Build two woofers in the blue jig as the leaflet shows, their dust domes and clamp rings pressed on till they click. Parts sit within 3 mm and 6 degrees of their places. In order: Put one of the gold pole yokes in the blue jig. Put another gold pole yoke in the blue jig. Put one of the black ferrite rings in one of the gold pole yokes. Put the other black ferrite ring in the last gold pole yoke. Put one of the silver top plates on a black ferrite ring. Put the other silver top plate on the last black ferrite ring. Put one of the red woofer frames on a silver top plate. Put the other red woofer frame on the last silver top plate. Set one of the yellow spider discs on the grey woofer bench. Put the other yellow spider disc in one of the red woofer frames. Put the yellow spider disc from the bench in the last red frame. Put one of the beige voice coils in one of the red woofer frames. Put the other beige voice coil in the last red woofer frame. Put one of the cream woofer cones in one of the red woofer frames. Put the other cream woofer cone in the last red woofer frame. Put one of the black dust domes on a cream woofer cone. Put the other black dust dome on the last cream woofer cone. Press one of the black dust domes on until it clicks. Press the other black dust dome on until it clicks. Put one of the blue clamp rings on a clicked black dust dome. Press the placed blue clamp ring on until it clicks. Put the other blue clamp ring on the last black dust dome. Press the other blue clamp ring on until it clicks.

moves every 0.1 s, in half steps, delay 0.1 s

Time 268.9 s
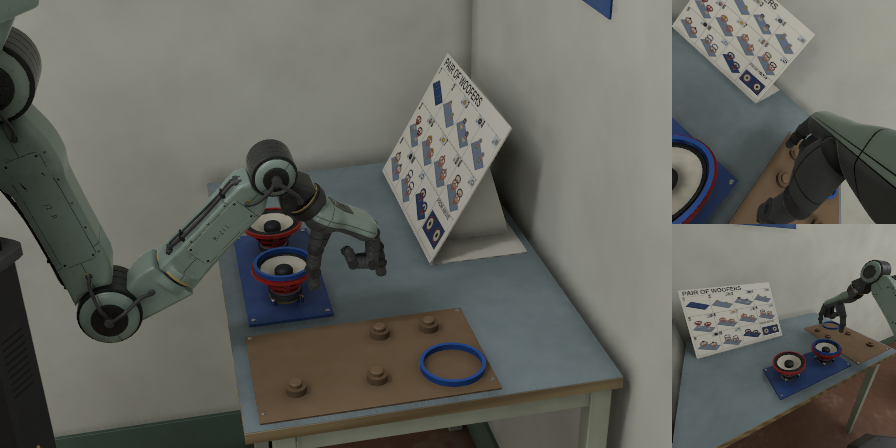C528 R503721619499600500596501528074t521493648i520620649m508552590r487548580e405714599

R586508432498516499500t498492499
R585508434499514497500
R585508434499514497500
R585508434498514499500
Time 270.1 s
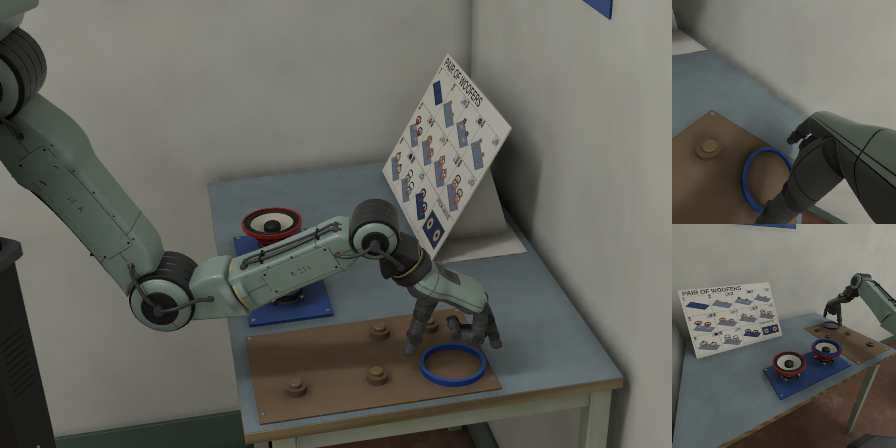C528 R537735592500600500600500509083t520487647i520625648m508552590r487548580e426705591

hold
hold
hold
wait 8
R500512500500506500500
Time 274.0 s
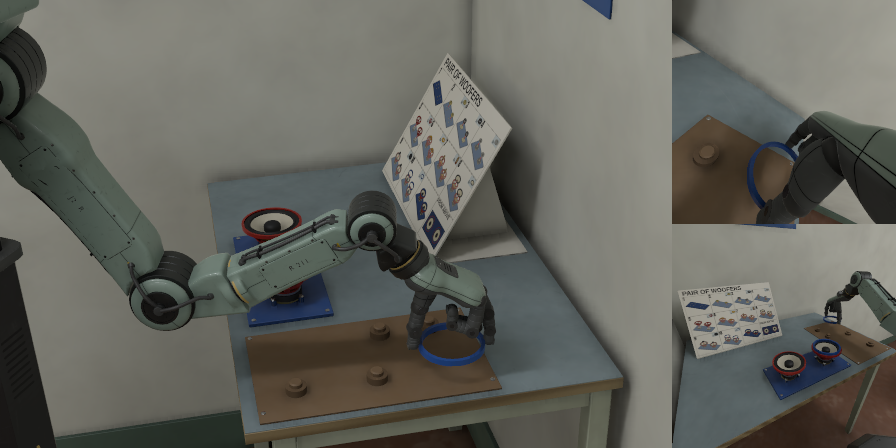C528 R535725594500600500600500504071t520493649i519613650m508553580r487550571e427704593

R449460567499492502500
R438484579500490500500
R435496584502490501500
R434496586501490503500
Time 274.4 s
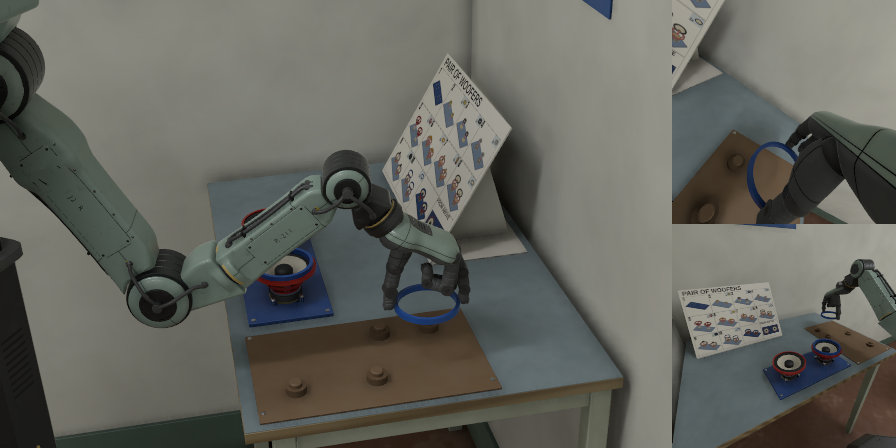C528 R524719608501600499600499509071t520493649i519613650m508553580r487550571e420708598

R434496586501492503500
R435498584502492501500
R435498584502490501500
R435496584501490503500
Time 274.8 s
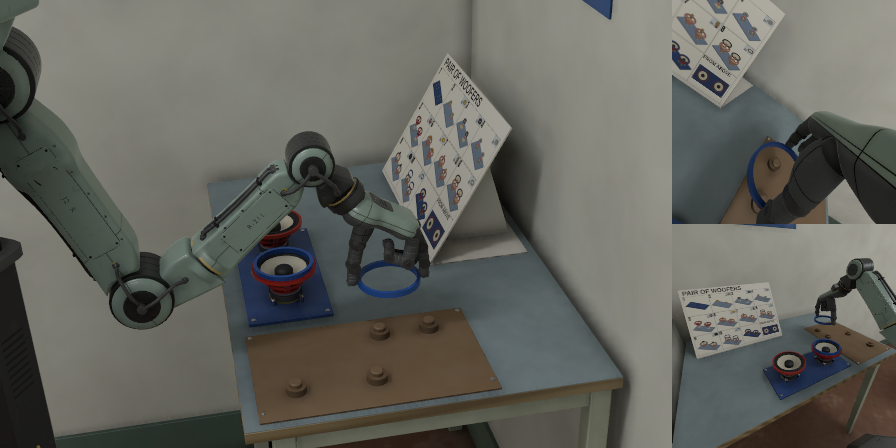C528 R508718629501600500599499517071t520493649i519613650m508553580r487550571e411711604

R435494584501492503500
R436496582502492501500
R436496582500490500500
R436496582499490502500
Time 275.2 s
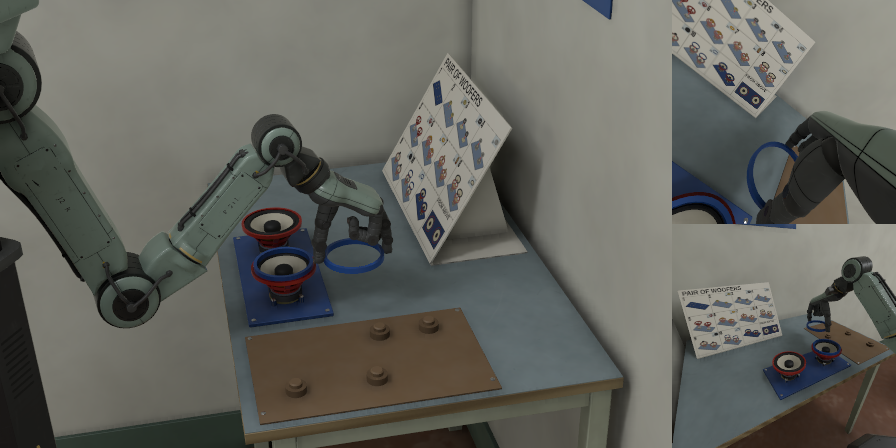C528 R494717647501600499597500523071t520493649i519613650m508553580r487550571e404713608

R436494582501492503500
R436496582502492501500
R436496582502490501500
R436496582502490501500
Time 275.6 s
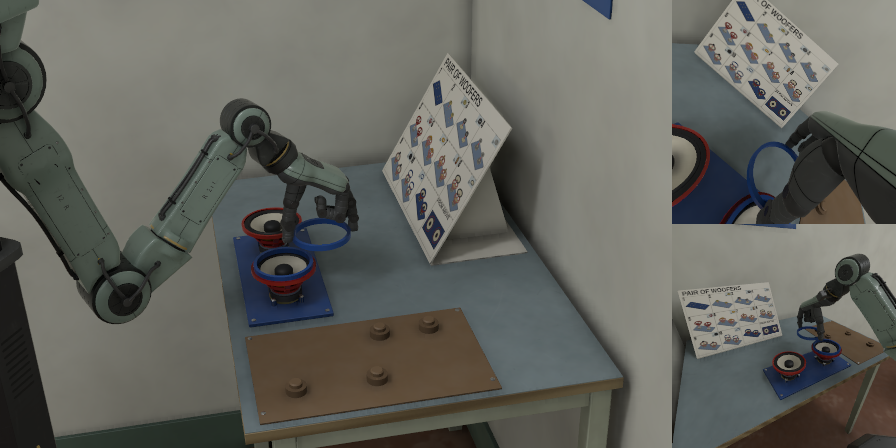C528 R482716663500600499596500528071t520493649i519613650m508553580r487550571e399714613

R438494583502492501500
R438494583502492501500
R437496581501490503500
R445502569499492502500
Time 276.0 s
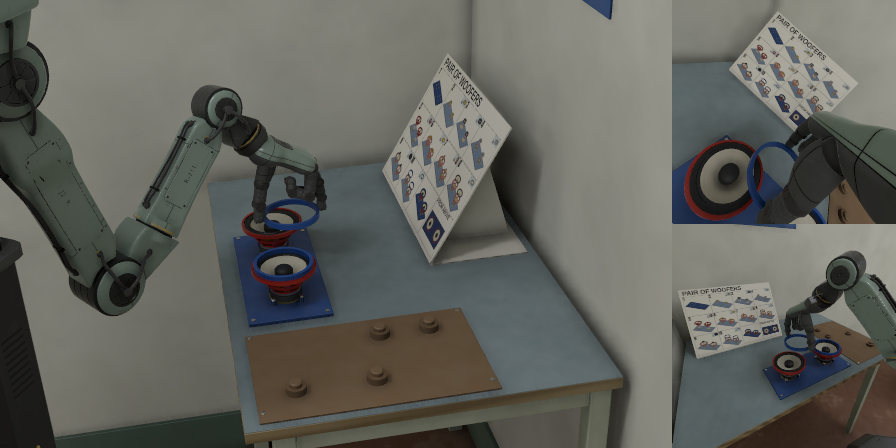C528 R467715682500600500594500535071t520493649i519613650m508553580r487550571e396713619

R466518545500496500500
R483528522502498501500
R493526507
R499514502
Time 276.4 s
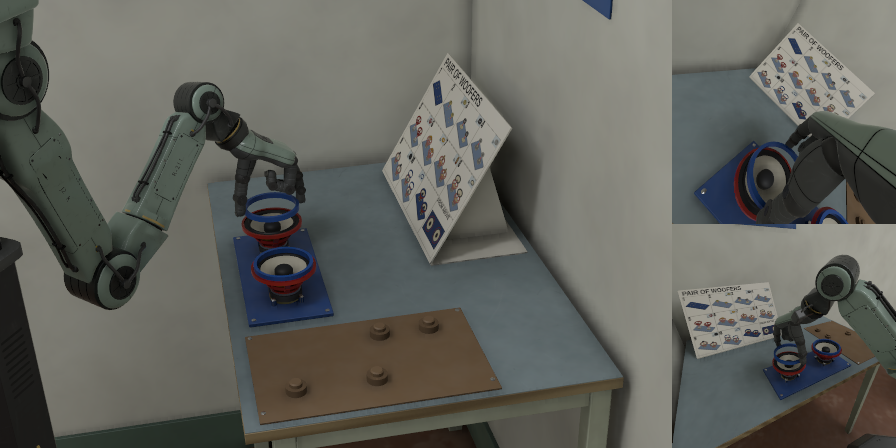C528 R460719690500600499593501537071t520493649i519613650m508553580r487550571e394713619

R501506498
R501502498
hold
R500500500
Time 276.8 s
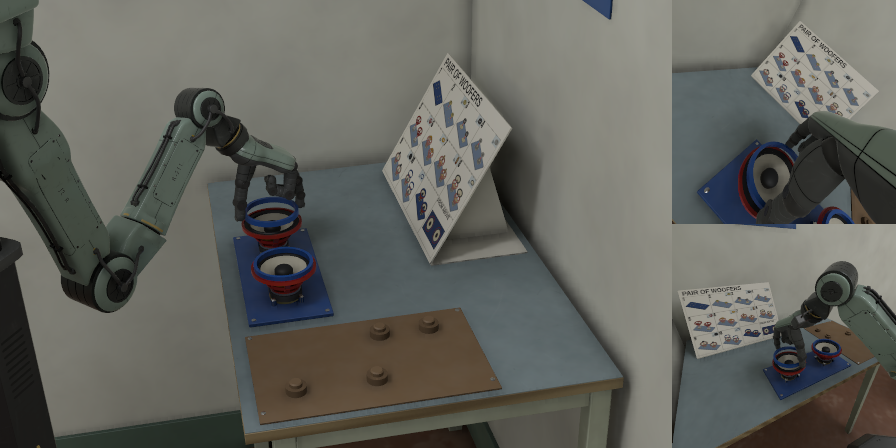C528 R461721690500600500593500537071t520493649i519613650m508553580r487550571e393714619

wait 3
R500512500
R498522499
R498520499t499505501
R499512502
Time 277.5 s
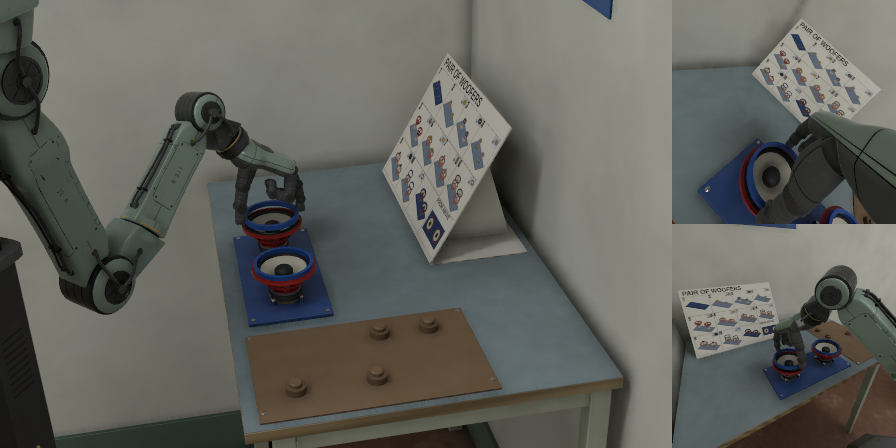C528 R460724690500600499593501537071t520493649i519613650m508553580r487550571e392714617

R500506500
R500502500
hold
hold
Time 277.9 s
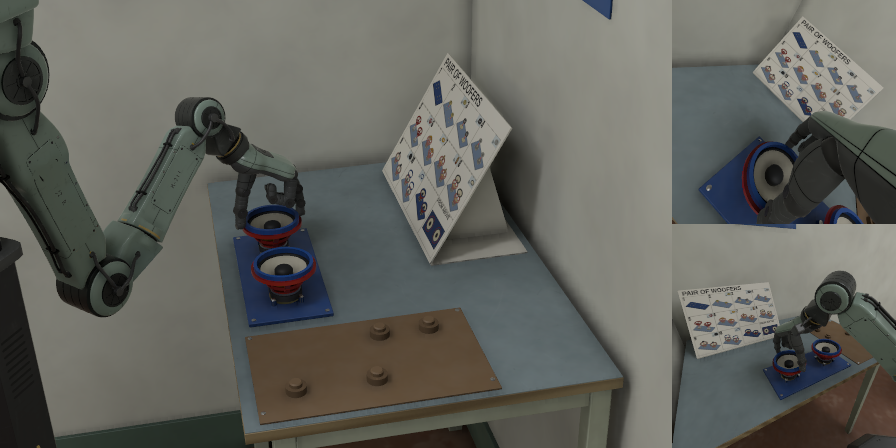C528 R460725690500600500593500537071t519493649i519614650m508553580r487550571e392714617

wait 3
Rt500503501i500497501
Rt500499500i500499500
Ri500501500
hold
Rt500499500i500501500
Ri500501500
Rt500496499i500506500
Ri500509499m500499505r500499504
Rt500498500i500506499m500500507r500499506
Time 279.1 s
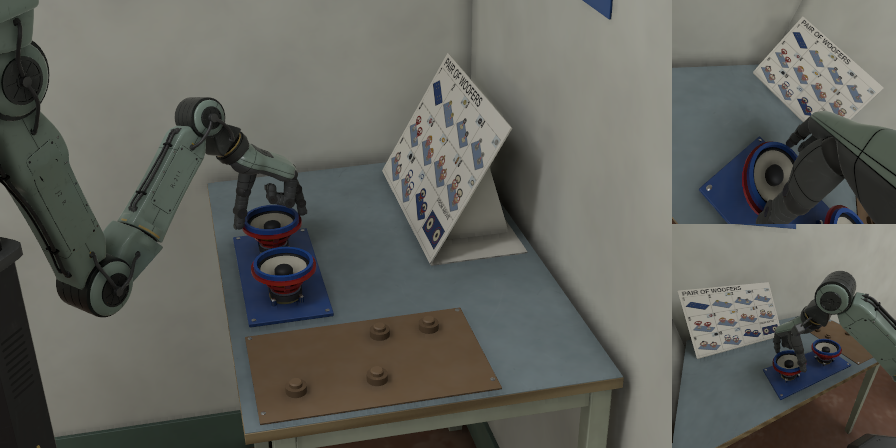C528 R460725690500600500593500537079t519489648i519622649m508553581r487550572e392714617

Rt500500501i500501500m500500507r500499506
Rt501502501m500500504r500499505
Rm500500502
Rm500500502
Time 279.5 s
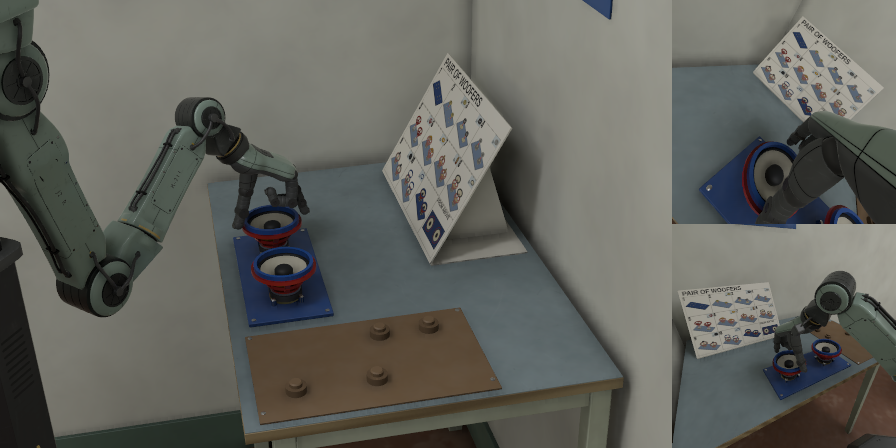C528 R460725690500600500593500537079t520490648i519622649m508552588r487548579e392714617

Rm500500501
hold
hold
R500490500
R500480500
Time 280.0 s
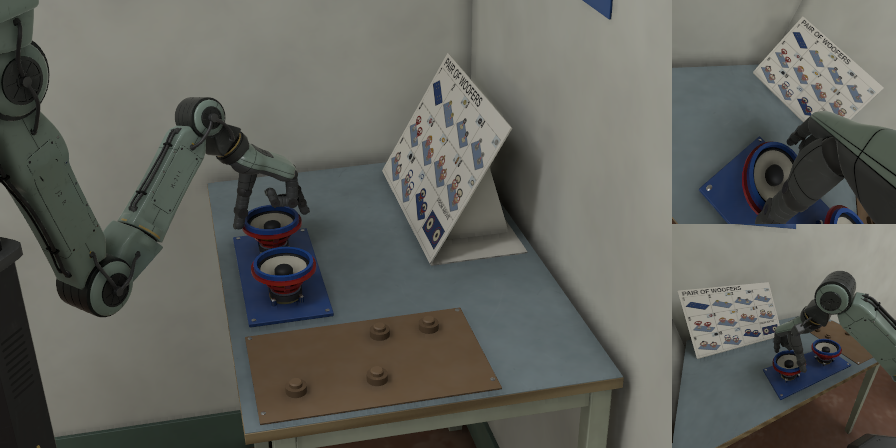C528 R460724690500600500593500537078t520490648i519622649m508552589r487548579e392714617

R501480496
R500486493
R502494494
R501498498
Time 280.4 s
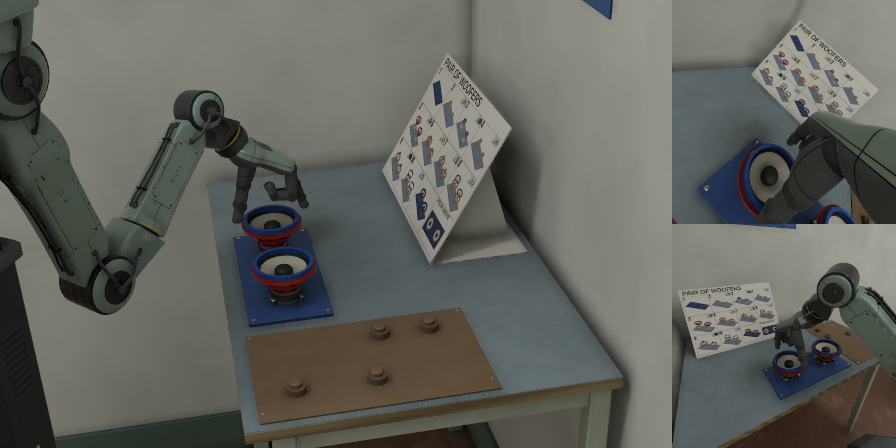C528 R460721689500600500593500537079t520490648i519622649m508552589r487548579e393714618

hold
hold
Rt500503500i500497501
Rt500506500i500493501
Rt500509500i500490501
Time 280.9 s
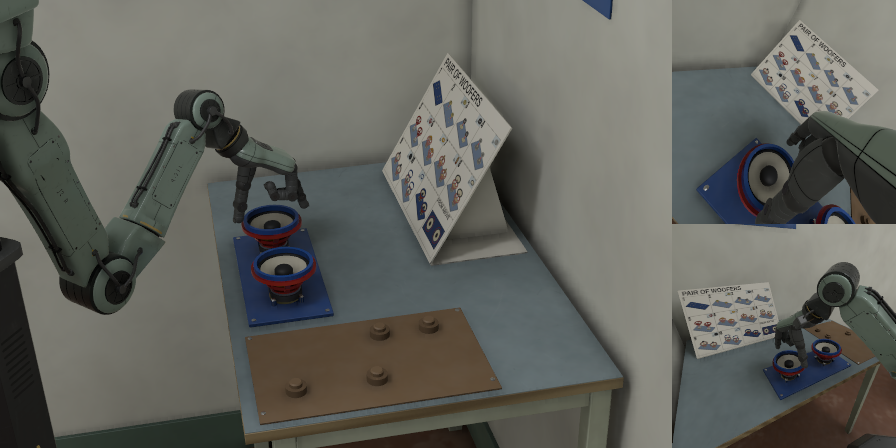C528 R460721689500600500593500537073t520493649i519619650m508552589r487548579e393714618

Rt499510500i500490500
Rt499510500i500491499
Rt500510500i500490500
Rt500509498i500490495
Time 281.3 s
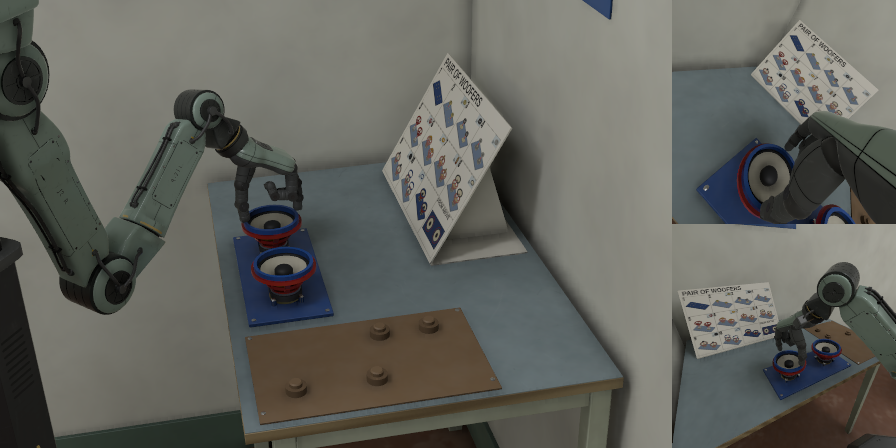C528 R460721689500600500593500537052t519507649i519604650m508552589r487548579e393714618

Rt501510491i501490489
Rt502511484i502491484
Rt502510483i502491486
Rt501505490i501497492
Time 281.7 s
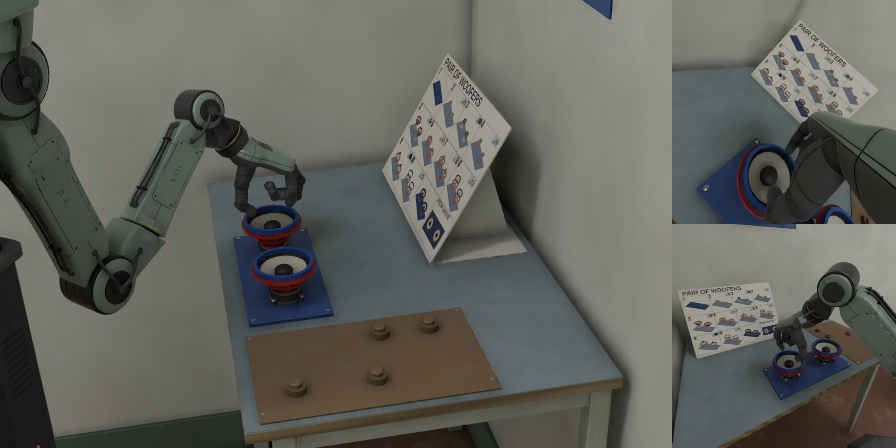C528 R460721689500600500593500537030t522522632i522589632m508552589r487548579e393714618

Rt501505495i501497497
Rt501507497i500499502m500500499
Rt500500499i500500499m500500501
Rt499498502i500500499m500500501
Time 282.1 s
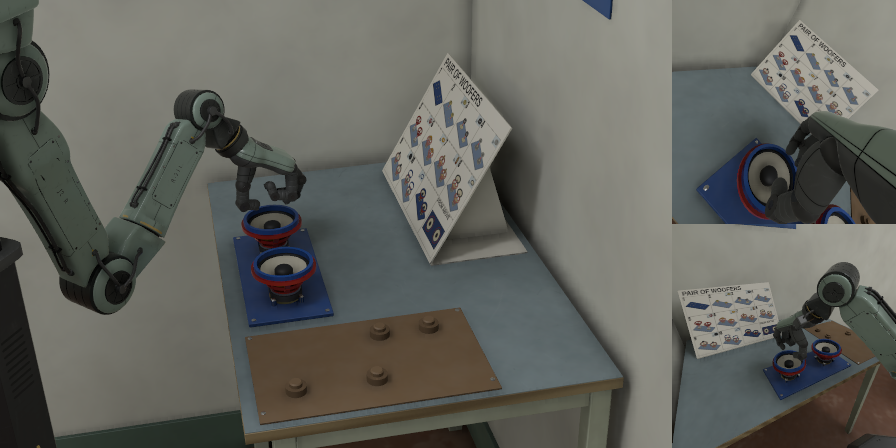C528 R460721689500600500593500537025t522527628i522588632m508552589r487548579e393714618

Rt500506498i501491495m500500498r500500498
Rt500500499i500499500m500500499r500500501
Rm500500501r500500501
Rm500500501
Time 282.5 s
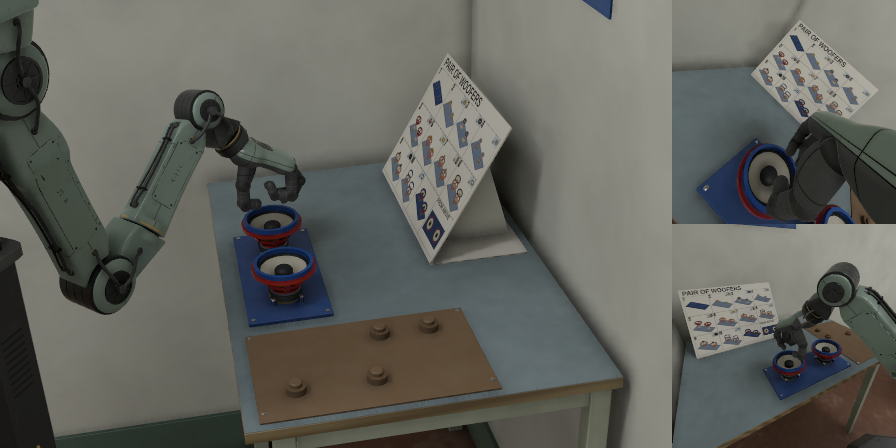C528 R460721689500600500593500537024t522526628i522586630m508552589r487548580e393714618

hold
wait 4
R500502500
R500508500
R500516500
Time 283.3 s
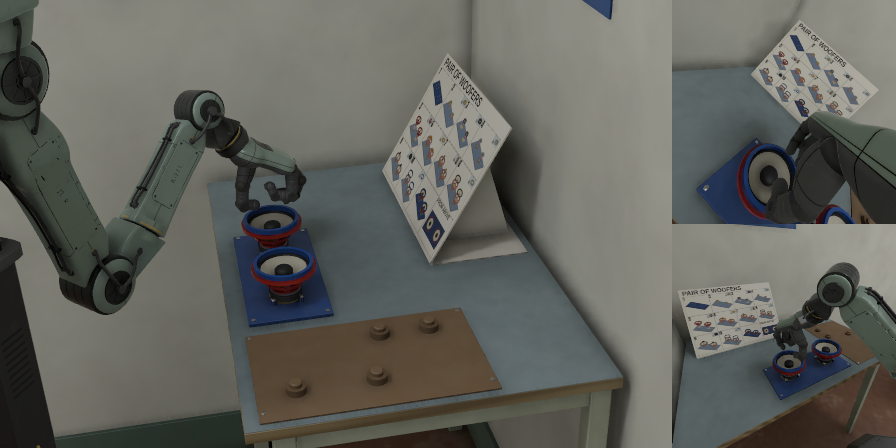C528 R460722689500600500593501537026t522525628i522588631m508552589r487548580e393714618

R500520500
R500522500
R500520500
R500518500
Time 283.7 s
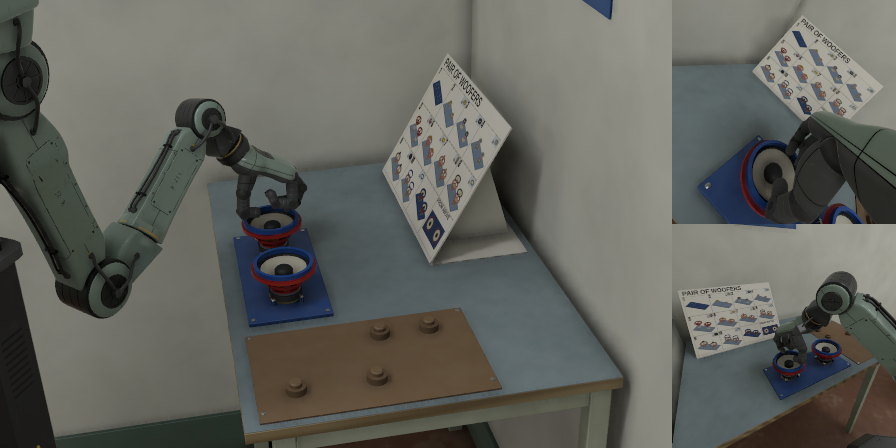C528 R460726689500600499593501537026t522525628i522588631m508552589r487548580e391715616

R498516499
R500512500
hold
hold
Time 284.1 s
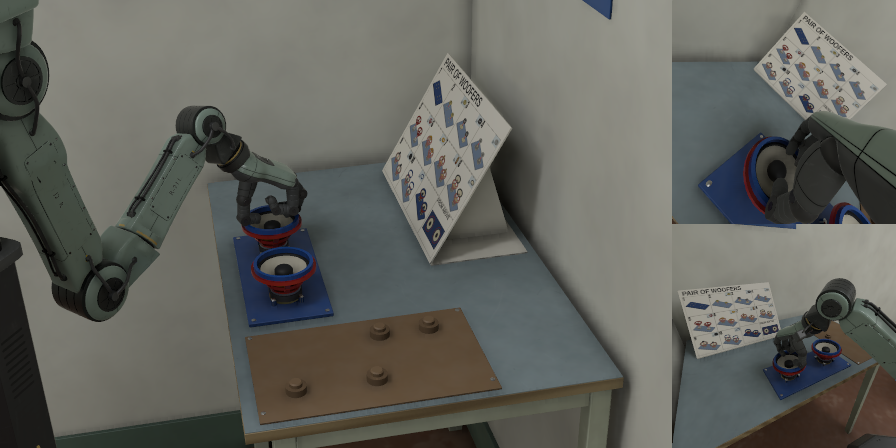C528 R460728689500600500593500537026t522525629i522587631m508552589r487548580e390715615

Rt500500501
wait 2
R500512500t501501500
R500522500
R498530499i500501500
R500536500
R500536500
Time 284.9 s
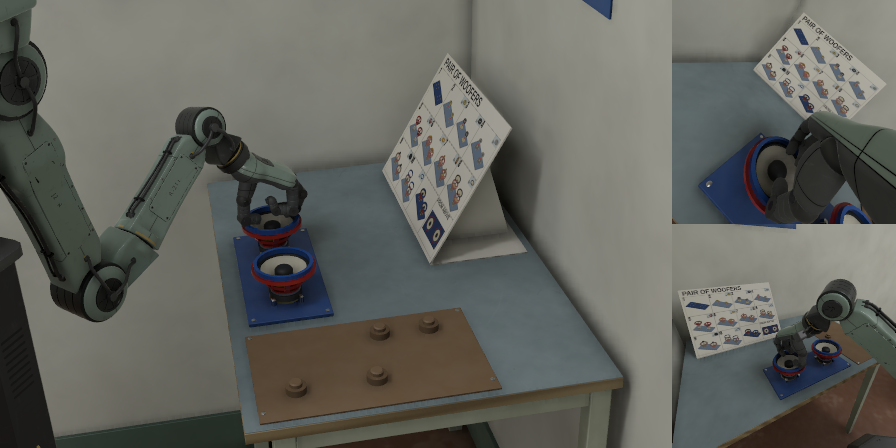C528 R460729689500600501593500537026t522525628i522588630m508552589r487548580e390715614

hold
Rt501500501i500500501
hold
hold
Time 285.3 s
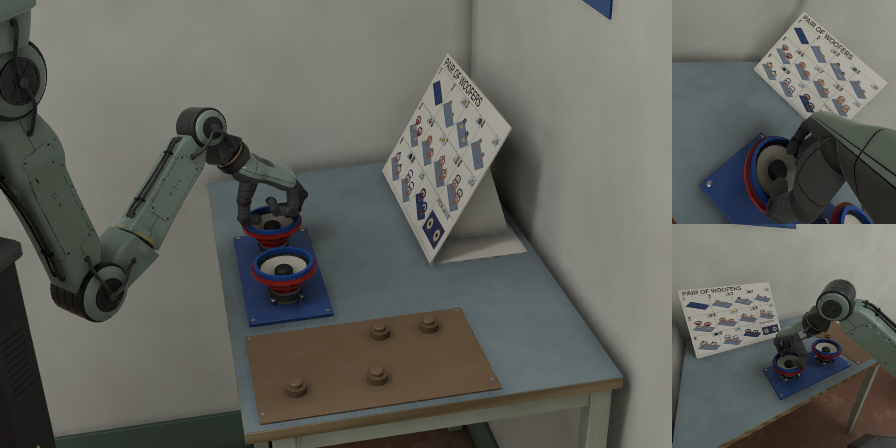C528 R460729690499600501593500537026t522526628i522588629m508552589r487548580e391715614

R500526500
R498516499t501499501
R498508499i500500502
R498502499t501499501
R498500499
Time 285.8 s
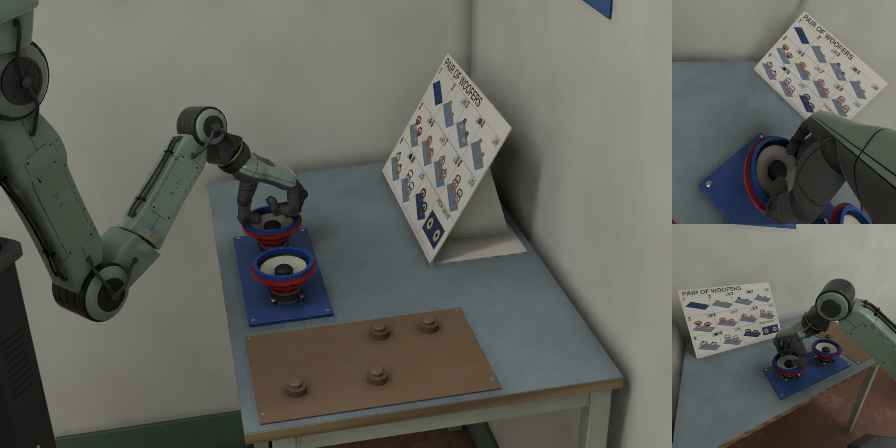C528 R461729689499600500593501537026t522525629i522588631m508552589r487548580e391715615

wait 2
R500502500
Ri500499499
Rt500499500
hold
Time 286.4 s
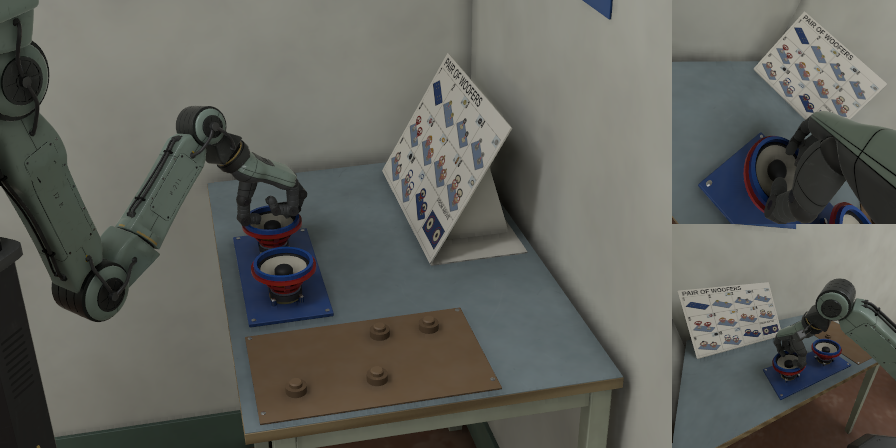C528 R460729689500600500593501537026t523525629i522587631m508552589r487548580e390715615

hold
R500488500
R500474500i500501500
R500462500t499500500
R500458500
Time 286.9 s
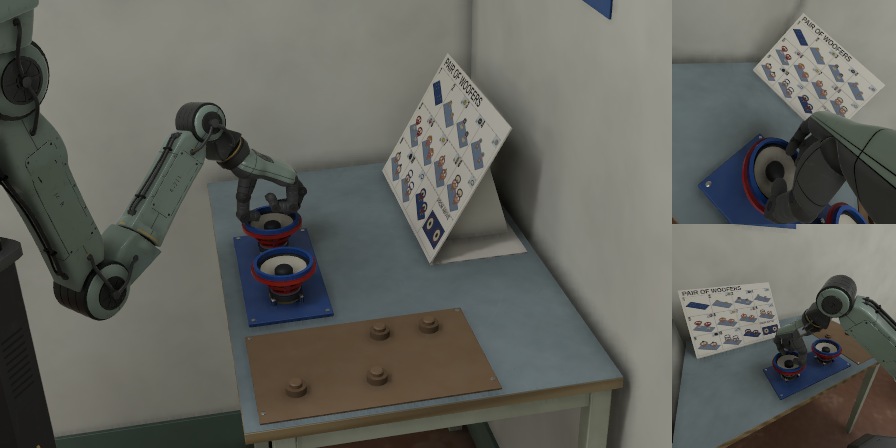C528 R460724689500600500593500537027t523524629i522588630m508552589r487548580e392714617

R500472500
hold
hold
R500500500
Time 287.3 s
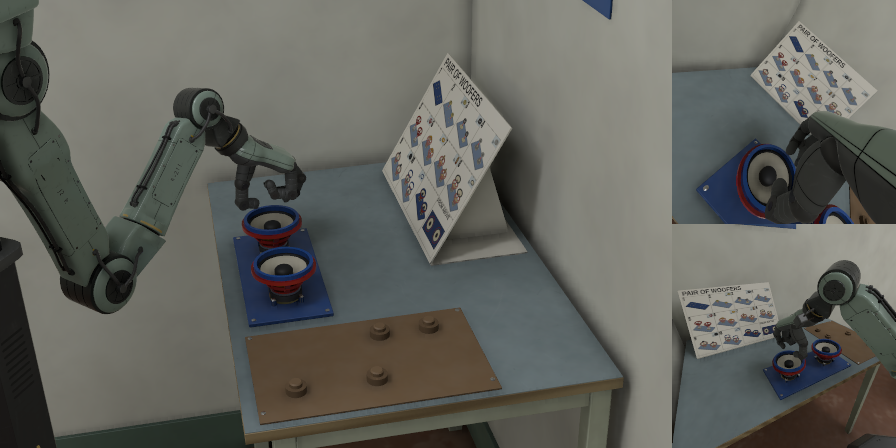C528 R460720689500600500593500537027t522525629i522588630m508552589r487548580e393714618

R502496501t500499500i500502500
R504474505t499495505i499505505
R507450507t497492510i498507510
R511426512t497490514i498506513
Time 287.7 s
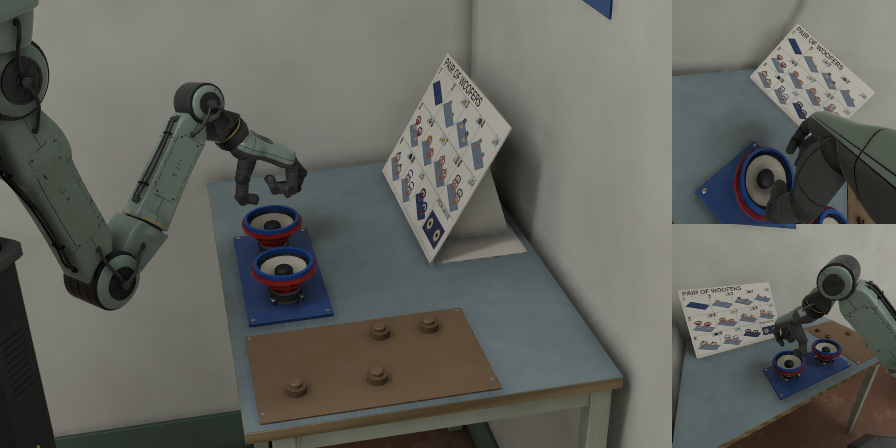C528 R461712690500600500593500537036t520518637i520595639m508552589r487548580e396712622

R513414516t499492514i499509514
R513424513t502490509i500507508
R509446508t502491504i500511504
R502472504t502488501i500512501
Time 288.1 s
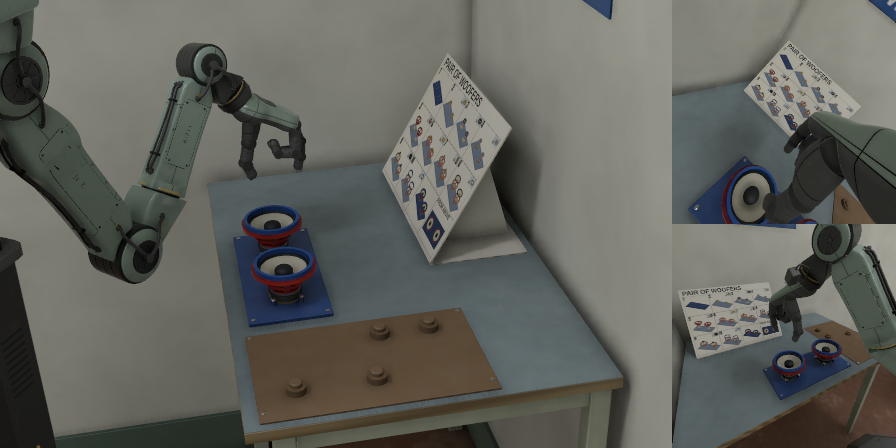C528 R464699693500600500593500537052t521507648i520604649m508552589r487548580e404707633

Rt502489501i500513501
Rt501487500i500511500
Rt498489499i500509499
Rt497491498i500507498
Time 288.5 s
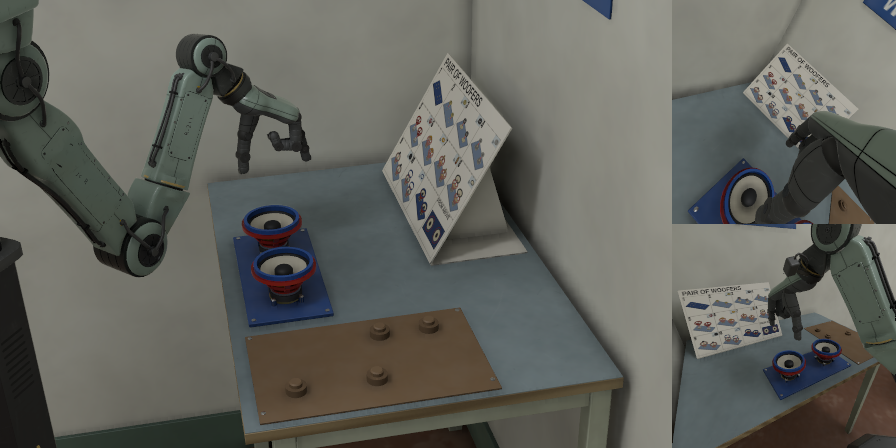C528 R464697693500600500593500537076t522492649i520621650m508552589r487548580e405706634

Rt498495499
hold
hold
hold
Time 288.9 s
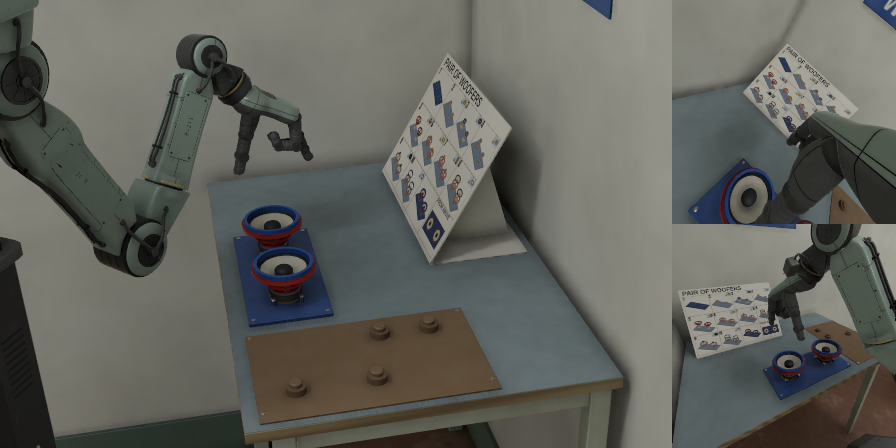C528 R464698693500600500593500537082t520487647i520622649m508552589r487548580e405706634

hold
hold
hold
hold
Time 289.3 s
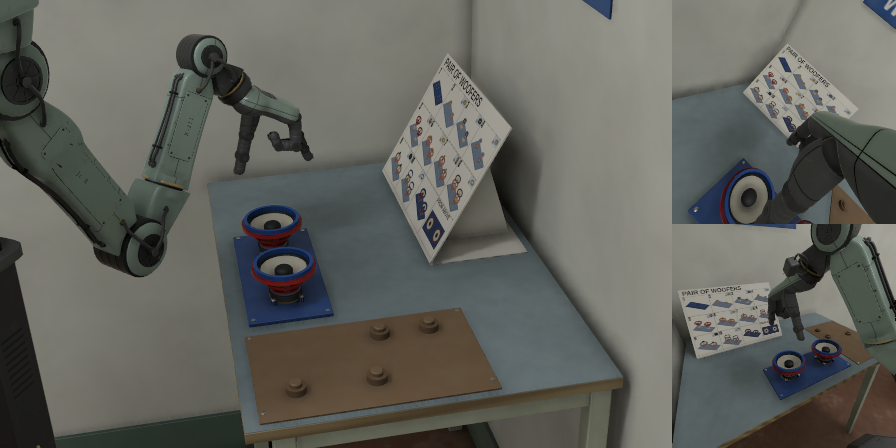C528 R464698693500600500593500537082t520487647i520622649m508552589r487548580e405706634

hold
hold
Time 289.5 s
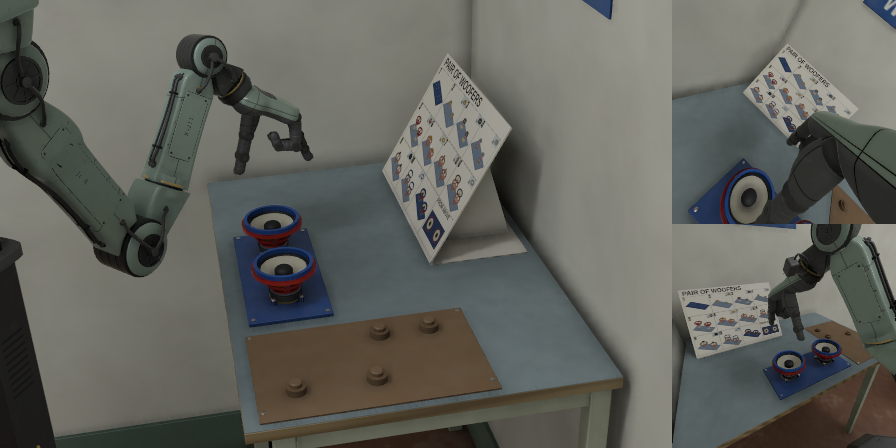C528 R464698693500600500593500537082t520487647i520622649m508552589r487548580e405706634

hold
hold
hold
hold
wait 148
done
